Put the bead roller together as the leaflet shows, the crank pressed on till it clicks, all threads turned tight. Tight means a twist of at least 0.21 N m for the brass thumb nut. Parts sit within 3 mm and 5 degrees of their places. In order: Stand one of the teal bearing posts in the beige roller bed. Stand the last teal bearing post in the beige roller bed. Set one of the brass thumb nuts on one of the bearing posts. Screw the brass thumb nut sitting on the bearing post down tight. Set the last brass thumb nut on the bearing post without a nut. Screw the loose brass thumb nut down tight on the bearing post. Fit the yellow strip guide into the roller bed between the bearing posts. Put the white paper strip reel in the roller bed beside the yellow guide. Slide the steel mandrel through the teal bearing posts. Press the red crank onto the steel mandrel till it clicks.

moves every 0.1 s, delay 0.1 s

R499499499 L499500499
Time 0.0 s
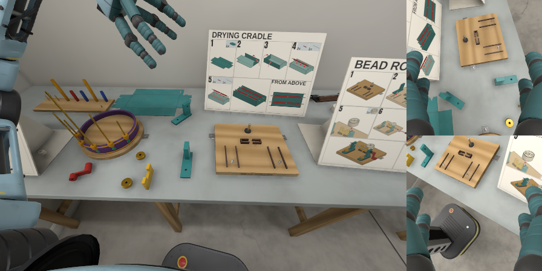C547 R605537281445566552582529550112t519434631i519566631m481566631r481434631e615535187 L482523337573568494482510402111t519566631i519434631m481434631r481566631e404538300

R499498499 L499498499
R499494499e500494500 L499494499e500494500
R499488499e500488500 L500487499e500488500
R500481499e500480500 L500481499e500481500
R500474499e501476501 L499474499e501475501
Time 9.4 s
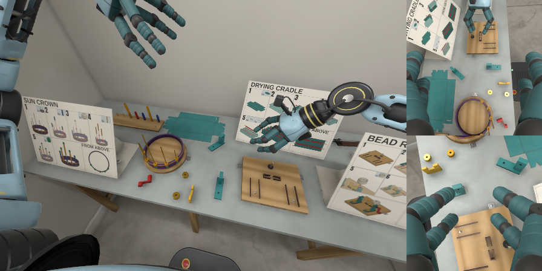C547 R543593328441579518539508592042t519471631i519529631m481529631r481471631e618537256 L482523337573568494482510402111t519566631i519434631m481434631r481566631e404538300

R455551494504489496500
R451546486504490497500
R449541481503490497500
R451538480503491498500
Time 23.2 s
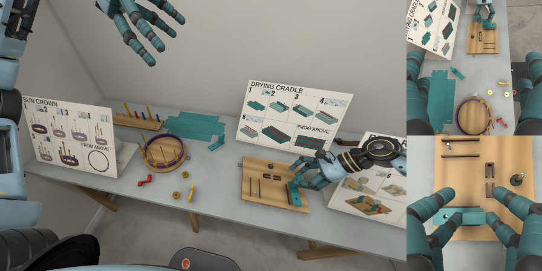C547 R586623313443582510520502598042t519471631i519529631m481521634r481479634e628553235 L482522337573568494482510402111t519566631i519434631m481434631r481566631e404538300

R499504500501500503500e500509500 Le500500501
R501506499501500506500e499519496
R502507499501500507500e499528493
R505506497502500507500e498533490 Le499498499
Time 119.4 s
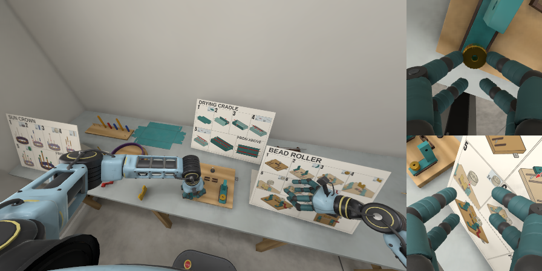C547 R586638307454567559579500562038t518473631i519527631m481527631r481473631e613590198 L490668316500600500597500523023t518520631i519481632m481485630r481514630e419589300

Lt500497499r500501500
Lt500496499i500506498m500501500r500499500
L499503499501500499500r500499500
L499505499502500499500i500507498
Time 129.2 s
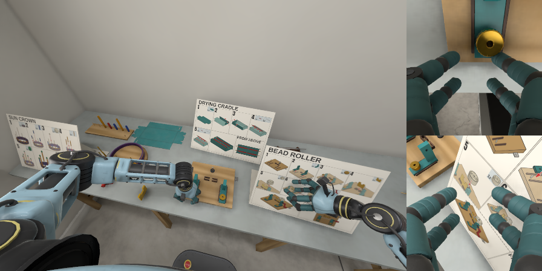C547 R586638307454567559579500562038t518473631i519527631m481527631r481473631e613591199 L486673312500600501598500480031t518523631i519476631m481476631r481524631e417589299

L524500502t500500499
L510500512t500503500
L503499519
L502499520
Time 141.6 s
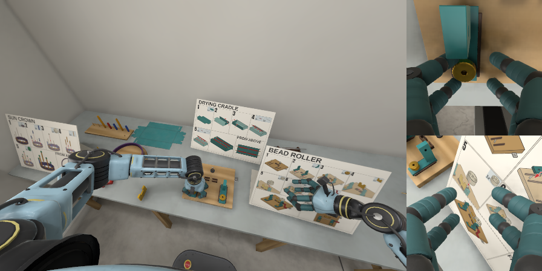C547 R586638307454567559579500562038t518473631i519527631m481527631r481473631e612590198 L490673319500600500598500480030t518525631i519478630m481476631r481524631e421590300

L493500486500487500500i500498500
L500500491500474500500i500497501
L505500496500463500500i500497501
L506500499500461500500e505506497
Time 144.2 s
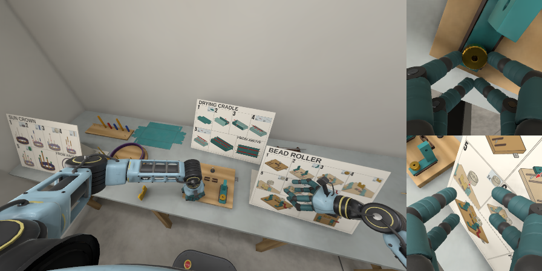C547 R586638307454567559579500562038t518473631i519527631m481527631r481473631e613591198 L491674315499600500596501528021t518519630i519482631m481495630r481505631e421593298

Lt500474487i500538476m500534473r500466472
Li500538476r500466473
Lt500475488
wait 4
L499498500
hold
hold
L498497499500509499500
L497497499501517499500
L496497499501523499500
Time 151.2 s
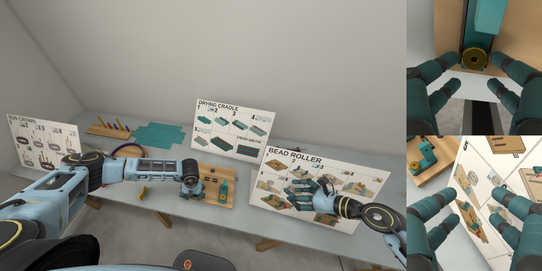C547 R586638307454567559579500562038t518473631i519527631m481527631r481473631e612591198 L490673316500600500599500510034t519525631i519475631m481475631r481525631e420592298

hold
hold
hold
L499499499
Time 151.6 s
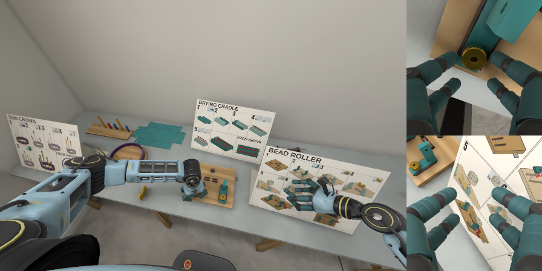C547 R586638307454567559579500562038t518473631i519527631m481527631r481473631e612591198 L491673316500600501596500527034t519525631i519475631m481475631r481525631e421593298

hold
L499499499499500500500
L500500499499500501500
L500500499
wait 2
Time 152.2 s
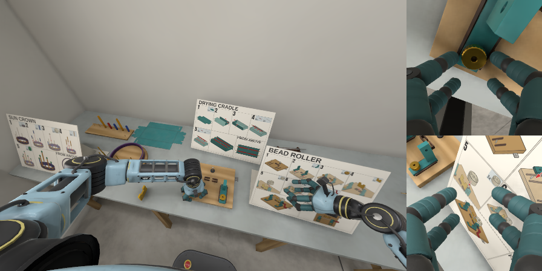C547 R586638307454567559579500562038t518473631i519527631m481527631r481473631e612591198 L491673316499600500596501527034t519525631i519475631m481475631r481525631e421593298

Lt500495500i500504500m500504500r500496500
hold
Lt500495500m500504500r500496500
Lt500495500i500504500m500504500r500496500
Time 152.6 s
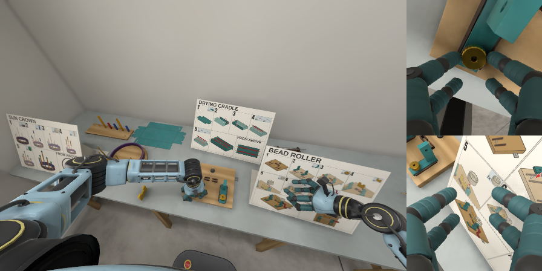C547 R586638307454567559579500562038t518473631i519527631m481527631r481473631e612591198 L491673316499600500596501527026t519521631i519478631m481478631r481521631e421593298

Lt500495500i500504500m500504500r500496500
Lt499500500m500504500r500496500
Li500499500m500504500r500496500
Lm500504500r500496500
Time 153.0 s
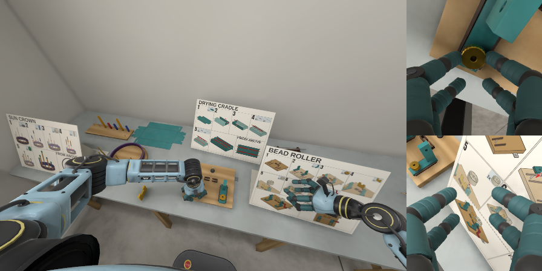C547 R586638307454567559579500562038t518473631i519527631m481527631r481473631e612591198 L491673316499600500596501527025t518520631i519479631m481483631r481517631e421593298

Lm500504501r500496501
Lt501500500m500504500r500496500
Lm500504500r500496500
Lm500505500r500495500
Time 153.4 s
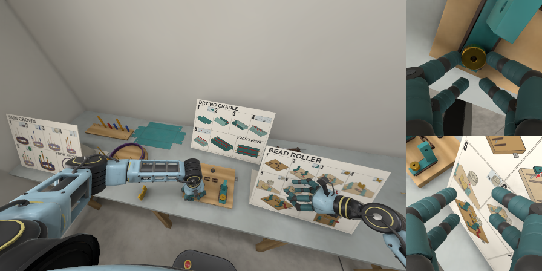C547 R586638307454567559579500562038t518473631i519527631m481527631r481473631e612591198 L491673316499600500596501527026t519520631i519478631m481487631r481513631e421593298

Lm500505500r500495500
Lm500505500r500495500
Lm500505500r500495500
Lm500505500r500495500
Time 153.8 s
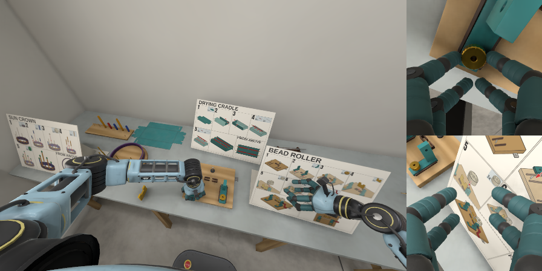C547 R586638307454567559579500562038t518473631i519527631m481527631r481473631e612591198 L491673316499600500596501527026t519520631i519478631m481492631r481508631e421593298

Lt500489496i500515495m500513493r500487493
Lt500479491i500530487m500527483r500474483
Lt500472486i500539478m500535472r500465472
L499499499
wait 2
L497499498500507499500
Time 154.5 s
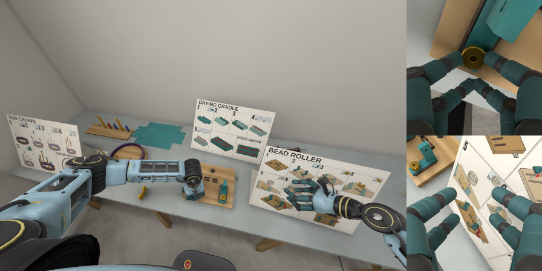C547 R586638307454567559579500562038t518473631i519527631m481527631r481473631e612591198 L491673316499600500596501527020t519517630i519481630m481495630r481505630e421593298

L496500498501515499500
L495500498501521499500
L494500498500523500500
L494499499500524500500
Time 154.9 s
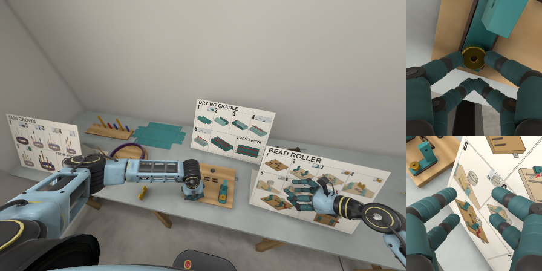C547 R586638307454567559579500562038t518473631i519527631m481527631r481473631e612591198 L490674315500600500600500509019t520517630i519481630m481495630r481505630e420592298

L494499499500525500500
L494499499500526500500
L494500499500525500500e498492505
L496500500500518500500
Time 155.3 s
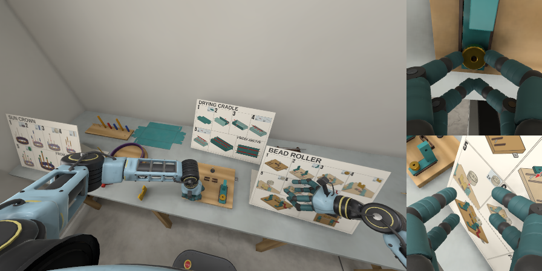C547 R586638307454567559579500562038t518473631i519527631m481527631r481473631e612591198 L489673315500600500598500482020t521518630i519481630m481495630r481505630e419590299

hold
L498500498500505500500
hold
L497499496t498475488i501537478
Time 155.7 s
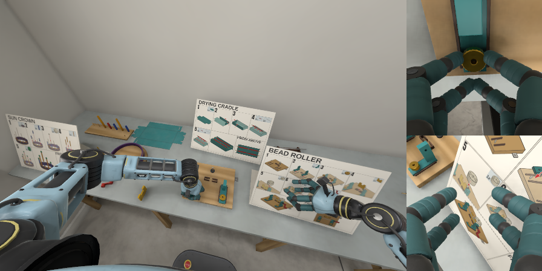C547 R586638306454567559579500562038t518473631i519527631m481527631r481473631e612590198 L488673316500600501596500473019t520517630i519481630m481495630r481505630e419589300

hold
hold
L496499497499508500500i501537478
L495499497499516500500i501537478
L494500497500522500500i501537478
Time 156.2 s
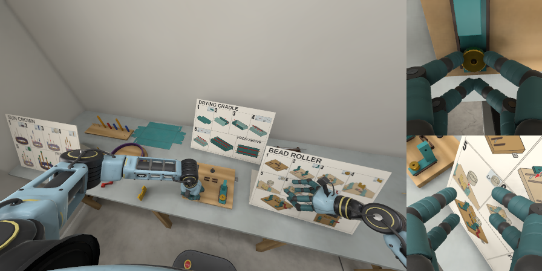C547 R586638306454567559579500562038t518473631i519527631m481527631r481473631e612590197 L488673316500600500595500469019t520517630i519482630m481495630r481505630e419588300

L493500497500524500500i502537478
L493500497500525500500i502536478
L493500497500524500500i502536478
L494500496499518501500i502536478
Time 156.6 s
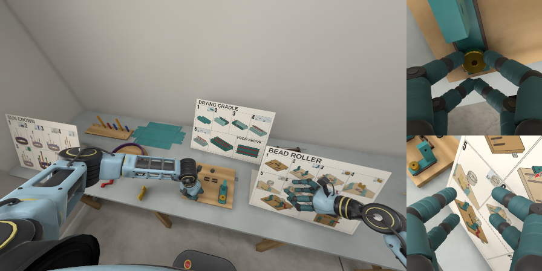C547 R586638306454567559579500562038t518473631i519527631m481527631r481473631e612590197 L487673317501600501584500446018t521517630i519482630m481495630r481505630e418587300

L494500494499511501500
hold
hold
hold
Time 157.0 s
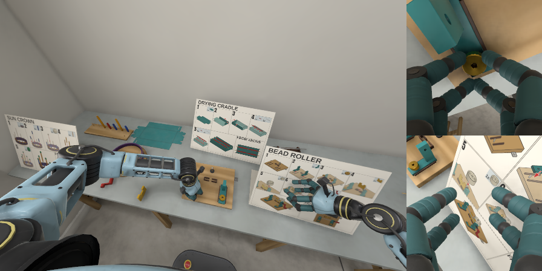C547 R586638306454567559579500562038t518473631i519527631m481527631r481473631e611590197 L487673317501600501577500436015t520515630i519484630m481495630r481505630e418586300

hold
Le497506495
Le494517486
Le493528477
Le494534470
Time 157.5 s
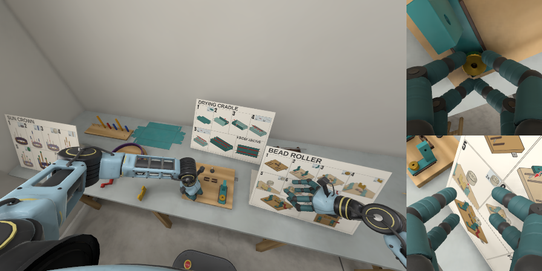C547 R586638306454567559579500562038t518473631i519527631m481527631r481473631e611590197 L487673317501600501577500436015t520515630i519484630m481495630r481505630e417590297

Le497537466
Le500537464
Le504536462
Le508535460
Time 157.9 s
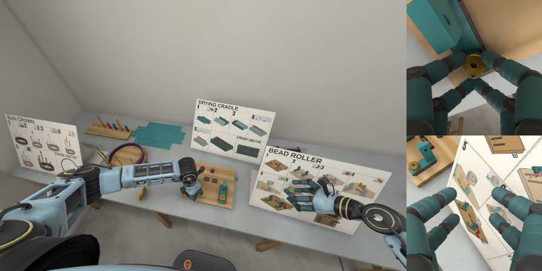C547 R586638306454567559579500562038t518473631i519527631m481527631r481473631e612590197 L487673317501600500577500436015t520515630i519484630m481495630r481505630e417602287

Le511533460
Le510524469
hold
hold
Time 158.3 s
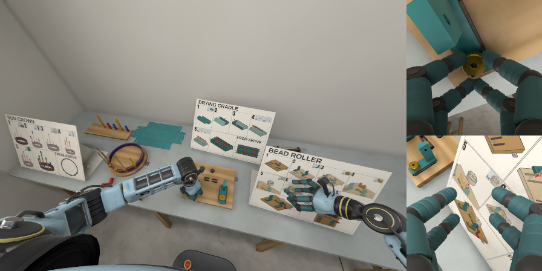C547 R586638306454567559579500562038t518473631i519527631m481527631r481473631e611590197 L487673317501600500577499436015t520515630i519484630m481495630r481505630e420610277

hold
hold
Lt499480490i500530483m500530478r500470478
Lt499491497i500514495m500514493r500486493
Lt500501500i500499500m500499500r500501500
